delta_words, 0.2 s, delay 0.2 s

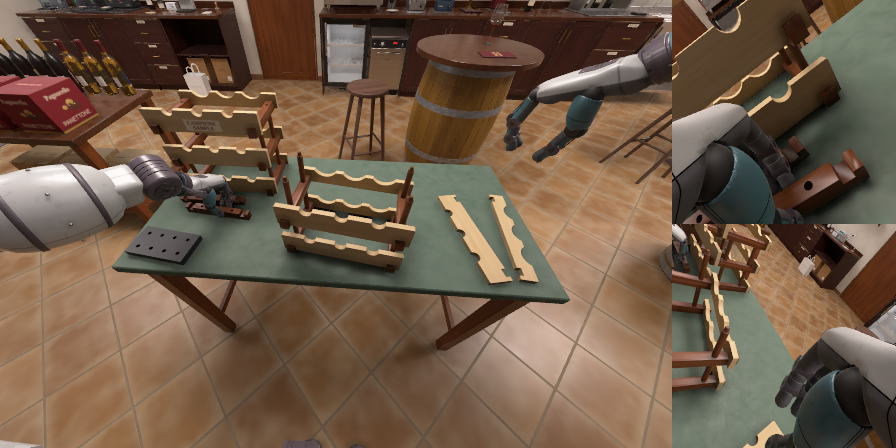R 398 258 425, 0 100 0, -58 0 82, 31, tips 21 32 153, 29 83 154, 5 84 155. L -387 560 545, -1 100 3, -18 2 -98, 23, tips 22 -33 153, 30 -75 155, 6 -76 153. Base. Head 5 50. Camera 593, 0 77 64, 100 0 0

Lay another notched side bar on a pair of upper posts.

R left 1 away 1 tipaway 0 open 1t500500500i500500500m500500500 L right 6 up 40 near 12 tipnear 1 cw 3 close 18t502475493i500514494m500503499 B500500500 E500500
